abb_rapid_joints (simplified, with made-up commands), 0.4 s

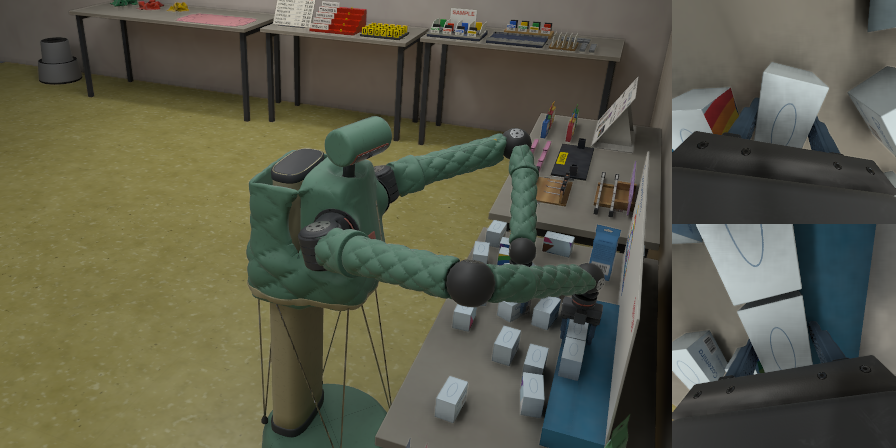R joints 105 26 -114 92 -77 72 -29, 833 -49 90, 0 0 -100, 100 0 0, 67. L joints 108 42 -122 124 -90 67 -39, 621 138 35, 0 0 -100, -88 47 0, 60. Torso joints 601. Base. Camera 826 -1901 1334, -35 82 -46, 92 39 1
T_ROB_R: MoveAbsJ [105.1,26.2,-114.2,92.1,-77.1,72.5,-28.8], v10, fine, tool0;
T_ROB_R: g_MoveTo 66.9;
T_ROB_L: MoveAbsJ [108.3,41.7,-121.6,123.9,-89.8,66.5,-39.3], v10, fine, tool0;
T_ROB_L: g_MoveTo 60.2;
Set_torso [601.5];
Set_base [0.0,0.0,0.0];

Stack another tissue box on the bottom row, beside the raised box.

T_ROB_R: MoveAbsJ [105.3,26.2,-114.1,92.2,-77.0,72.6,-28.8], v10, fine, tool0;
T_ROB_R: g_MoveTo 79.3;
T_ROB_L: MoveAbsJ [108.3,41.7,-121.5,123.9,-89.6,66.6,-39.3], v10, fine, tool0;
T_ROB_L: g_MoveTo 53.2;
